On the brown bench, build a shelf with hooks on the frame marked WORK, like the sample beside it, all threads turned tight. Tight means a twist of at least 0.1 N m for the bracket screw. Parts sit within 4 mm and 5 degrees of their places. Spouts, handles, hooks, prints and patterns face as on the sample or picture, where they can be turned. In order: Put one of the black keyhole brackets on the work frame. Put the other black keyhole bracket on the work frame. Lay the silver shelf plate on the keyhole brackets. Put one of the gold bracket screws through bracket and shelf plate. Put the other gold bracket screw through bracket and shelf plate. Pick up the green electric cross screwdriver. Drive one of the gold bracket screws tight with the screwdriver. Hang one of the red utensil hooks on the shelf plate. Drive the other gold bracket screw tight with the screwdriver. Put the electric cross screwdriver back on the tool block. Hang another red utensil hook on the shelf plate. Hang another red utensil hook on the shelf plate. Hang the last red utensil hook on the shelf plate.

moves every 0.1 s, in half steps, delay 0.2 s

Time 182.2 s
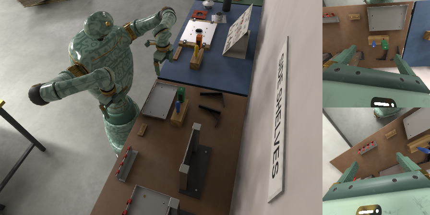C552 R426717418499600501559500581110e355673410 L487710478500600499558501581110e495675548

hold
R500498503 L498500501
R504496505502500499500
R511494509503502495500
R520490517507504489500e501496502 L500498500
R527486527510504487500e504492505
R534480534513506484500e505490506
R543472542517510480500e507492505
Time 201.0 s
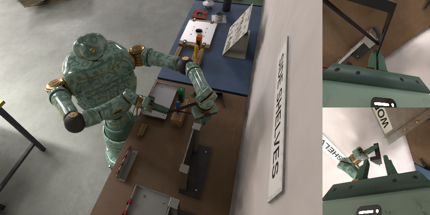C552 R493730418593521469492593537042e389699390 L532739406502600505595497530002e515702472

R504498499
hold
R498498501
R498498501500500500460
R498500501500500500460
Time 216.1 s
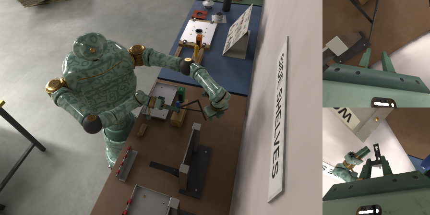C552 R500751436592532478487579560027e400718397 L549749418500599515591494542032e517707473

R453518513531518506500e489530493
R455514509531520506500
R459512503531520506500 L501500502
R465508498529520504500
R468508493531520503500
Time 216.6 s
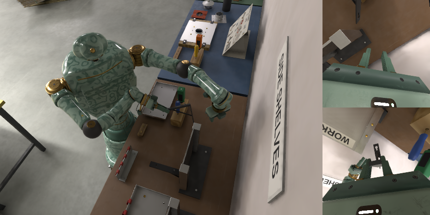C552 R488755438585545473494558581027e397726395 L550747416500599515591493542032e514706470

R474508485530520501500
R479510478530520501500
R485512473531520500500e480518488
R489516468530520498500
R493520461529520497500
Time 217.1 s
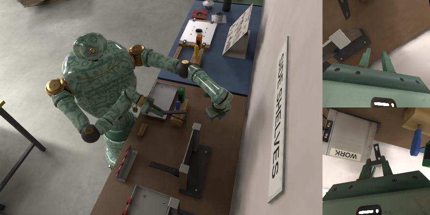C552 R482758434579555472510533594027e392733393 L550748416500599515591493542032e514706470

R497524453529522497500
R502526449529520497500
R504526452526518497500
R503522461520516496500
R500514472516512497500
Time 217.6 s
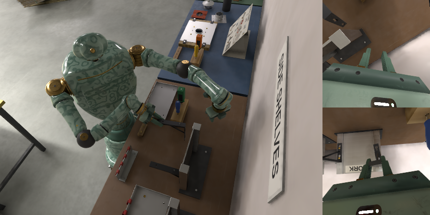C552 R482765422575561474528507596027e385740390 L550747416500599515591493542032e514706470

R500508484509506498500
R500502494
R500500500500500500500
R498498501
hold
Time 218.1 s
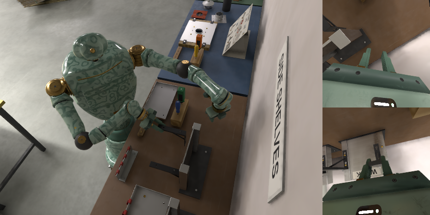C552 R482768418574562474533500594027e383742390 L550747416500599515591493542032e514706470

hold
hold
R508500509
R517502520
R526506528502500499500e527500519
R532506528
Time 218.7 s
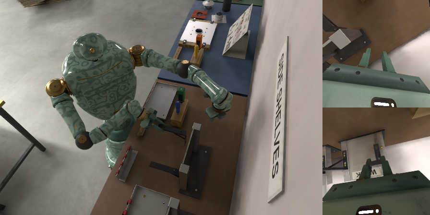C552 R484768419574563474533500594027e385742391 L550747416500599515591493542032e514706470

R531502516
R528500502
R526496494
R522498492
R510506497
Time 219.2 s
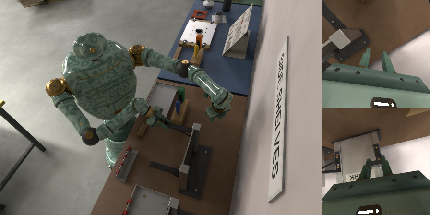C552 R492769422574563475533499594027e391741396 L550748416500599515591493541032e514706470

R509516495
R507524496
R505524496
R506516498
R506506498
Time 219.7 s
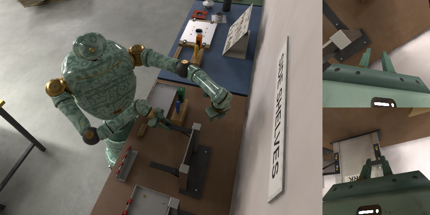C552 R492773422574562475533499594027e391743397 L549747416500599515591493542032e514706470

hold
hold
R506504498500500500521 L499508508496498498496
L494514518493498498500
L490522532489498496500
L484524540486498496500
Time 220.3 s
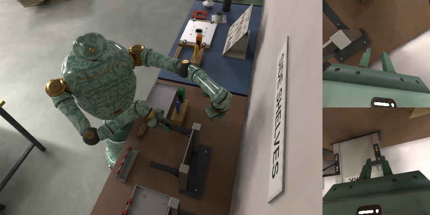C552 R492773422574562474533499594042e391744397 L549748417501599513590493542028e518708476

L482520538489498496500
R496496501 L486514527492498499500
R487490503 L493508511
R474482509500500500480
R456480516503506503500e488496489 L498500501500500500500
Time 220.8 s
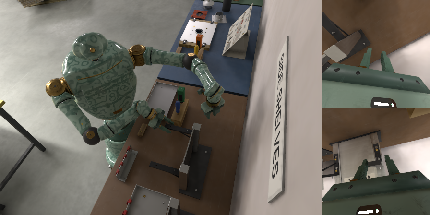C552 R493774422574562475533499594048e391744396 L546753425504600504589494544028e525712492

R444490518506514508500e492502494
R447514518512522514500e501514507
R457540518515526518500e508524519
R463550515515528518500
R462552514514530520500
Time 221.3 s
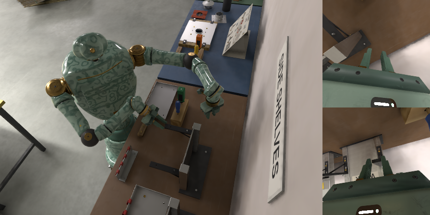C552 R481773426566569471544496590028e389746397 L546754425504600504589495544028e525712492

R462550517514530520500
R462550517515530518500
R465548514515528518500
R468542514514524517500
R475530511509520514500
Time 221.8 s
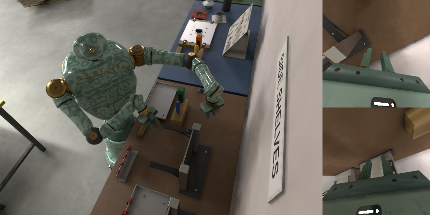C552 R471787430545583466567494574028e391754404 L546754425504600504589495544028e525712492

R484520509505514509500
R491510505504506505500
hold
hold
hold
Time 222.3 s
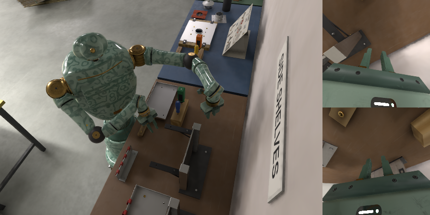C552 R466793432533589467577496564028e392756406 L546754425504600504589495544028e525712492

hold
B498497506
B496493517
B493488530
B490483542
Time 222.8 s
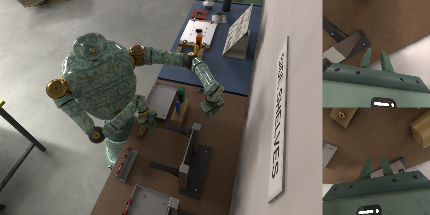C552 R466793433533589468575496566028e392756406 L546754428504600504588495546028e523712495

B487478552
B485474561
B483471569
B482469574
B482467577
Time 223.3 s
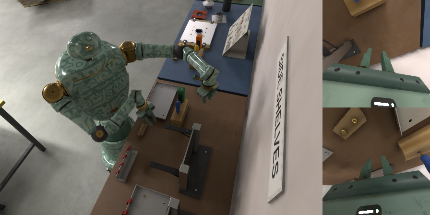C552 R464793450539589475560496580028e396756408 L543754461503600505577495563028e507712521

B482467579
B482467578
B482468575
B483470570
B485474563
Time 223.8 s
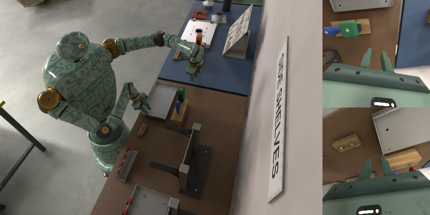C552 R454793471544589487535496593028e401756412 L527754504502600505556495582028e476712552

B487478554
B489482544
B492486533
B495491521
B497496509
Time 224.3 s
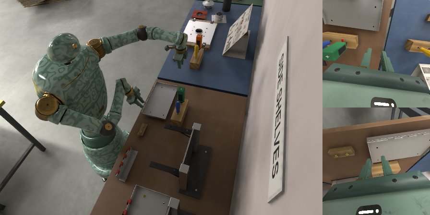C552 R445793483546589496517496598028e404756416 L510754530501600505540495592028e451712567

hold
hold
hold
hold
R511506491500504503500 L490512503497500497500
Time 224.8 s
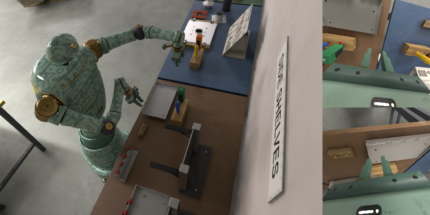C552 R444793484546589497516496599028e404756416 L508754531501600505538495592028e448712568

R527514480501510507500 L481532508498500494500
R547524466500516513500 L470556514494498490500
R559532458500520516500 L461574519491498486500
R556530461499520514500 L454586523491498484500
R542522470499516511500 L450592524490496482500
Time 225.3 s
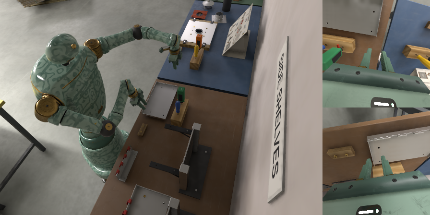C552 R453798478538592492526497596028e404756416 L503765534508600502537496593028e442719579

R523512481 L448594522489496483500
R509502492501502502500 L448592522489498483500
R503500497 L448590522490498482500
L453584521490498482500
L462568517491498486500
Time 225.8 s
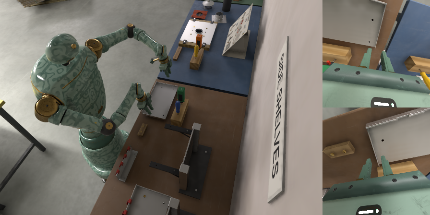C552 R459801473532594490534499594028e405754416 L490790540524597494534498594028e426725595

L471550512492498491500
L482528507
L493510504
hold
L500500500
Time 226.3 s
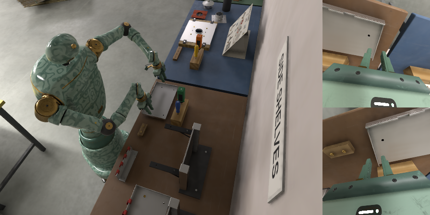C552 R459801473532594490533499594028e405755416 L483801543531594489533500594028e419725600

hold
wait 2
R500508497 L504508499499500498500
R502522496498502501492 L510520497499500498492
R503538495 L516534497499500498500
R503546495 L517544496497502497500
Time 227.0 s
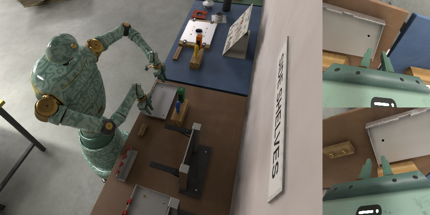C552 R460804473532594489534500594020e405755417 L484804543532594488533501595020e420726599

R503544495 L513544497
R503536497 L507536499
R503522500 L504520499
R500510500 L500508500
L499502498
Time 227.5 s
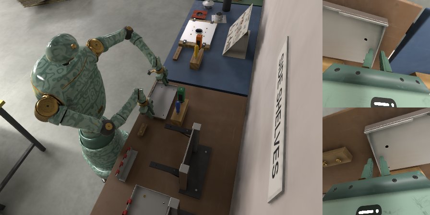C552 R461814472531594488534500594020e403758418 L488813542533594487533501594020e422731596

hold
hold
R500500500500500500480 L499502498500500500480
hold
hold
hold
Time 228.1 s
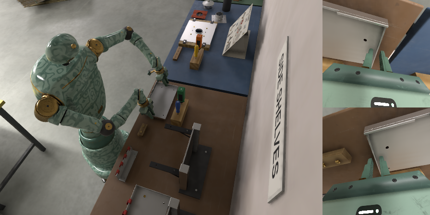C552 R461814472532594489534500594002e403758418 L488813542533593487534501594002e422731596

R499494496 L497496497
R497484490 L496486493
R492466481500500500500 L493468482
R486450468 L486450470
R480440454e504484442 L480438454
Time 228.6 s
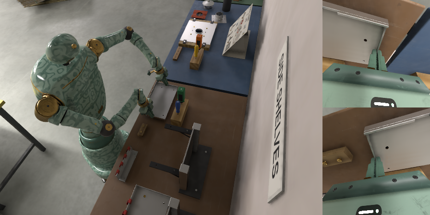C552 R460811470531594489534500594002e403758415 L487811540533593487534501594002e423731596

R478432440 L477430441
R476428431 L476428431
R475430427 L477428426e530492477
R475432424 L477430423
R477432420 L478432421
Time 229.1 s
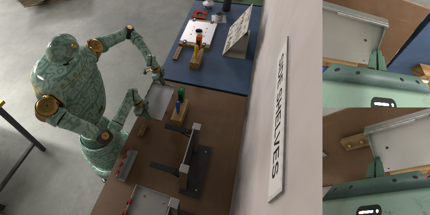C552 R454794454531594489534500594002e402753397 L481794525533594487533501594002e427729593

R479434419 L479434419
R480436417 L482436419
R480438415 L483438415
R482440413e466464429 L485440413
R485442411 L488442411
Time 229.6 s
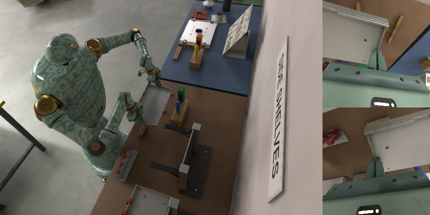C552 R449777433531594489534500594002e398742377 L476777503533594487534501594002e439728581

R487446409 L492446410
R491448408 L494448409
R494452406e450480450 L498452408
R497458403 L503456404
R503466401 L507462403500498497500
